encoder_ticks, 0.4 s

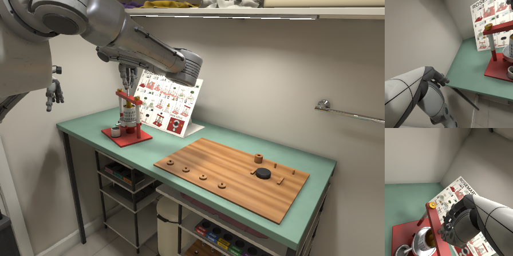R joints 58 30 -67 115 30 -86 72, 593 29 1096, -1 1 -100, 95 30 -1, 19, tips 16 33 134, 25 68 135, 6 67 134, -11 44 64. L joints -6 13 -36 144 -30 -114 55, 370 237 1032, 0 0 -100, -82 -57 0, 104, tips 9 10 133, 25 -112 135, 6 -113 135, -11 -113 131. Torso joints 903. Base. Camera -316 -718 1370, 84 38 -38, 43 -90 3
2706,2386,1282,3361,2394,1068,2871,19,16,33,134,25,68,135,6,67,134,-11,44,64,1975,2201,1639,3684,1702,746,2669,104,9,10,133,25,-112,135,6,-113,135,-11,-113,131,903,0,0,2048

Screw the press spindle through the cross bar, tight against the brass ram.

2714,2331,1274,3339,2354,925,3033,19,16,31,134,26,69,135,6,68,134,-11,44,65,1976,2200,1639,3684,1701,745,2669,104,9,10,133,25,-112,135,6,-113,135,-11,-113,131,903,0,0,2048
